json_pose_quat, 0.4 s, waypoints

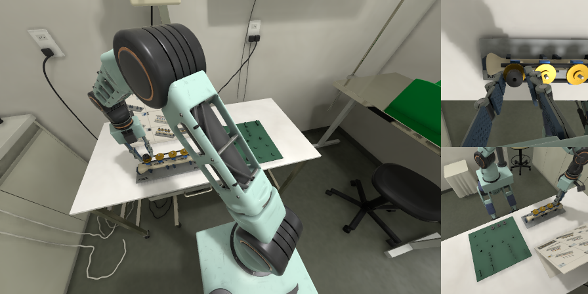R 464 341 897, 0 -1 -100, 26 -96 1, 36. Base. Camera -5 115 1420, 62 -16 -76, -26 -97 0
{"arm": {"position": [0.464, 0.341, 0.897], "rotation": [0.004, 0.991, 0.133, 0.000], "gripper": 0.036}, "base": [0.000, 0.000, 0.000]}

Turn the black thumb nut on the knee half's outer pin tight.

{"arm": {"position": [0.464, 0.340, 0.897], "rotation": [0.003, 0.849, 0.528, 0.000]}}
